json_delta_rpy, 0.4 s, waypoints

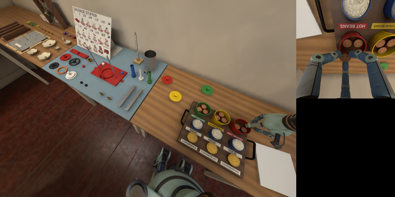R 403 -164 107, 19 0 -98, 50 86 10, 25, tips 0 -21 146, 16 9 146, -19 10 146. Base. Camera 33 243 613, 42 24 -88, 50 -87 0

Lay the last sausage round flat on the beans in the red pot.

{"arm": {"position": {"x": 15.0, "y": 21.7, "z": 0.8}, "rotation": {"roll": 0.1, "pitch": -1.1, "yaw": 0.0}, "grip": 0.07, "thumb": {"thumb_x": 0.0, "thumb_y": 3.0, "thumb_z": -1.0}, "index": {"index_x": -4.0, "index_y": -2.0, "index_z": -1.1}, "middle": {"middle_x": 4.0, "middle_y": -3.0, "middle_z": -1.0}}, "base": {"forward": -0.1, "left": -0.1, "turn_left": 0.0}}
